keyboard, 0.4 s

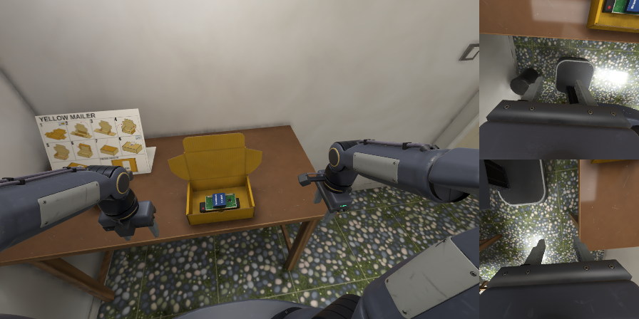R 246 553 342, 0 100 0, -14 0 99, 56. L -267 552 265, 0 100 0, 99 0 12, 64. Base. Camera 766, 0 71 71, 100 0 0

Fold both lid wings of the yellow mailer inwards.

R> a43 r11 w94 k2 j11 x3 L> r22 w89 i1 e25 l2 x3
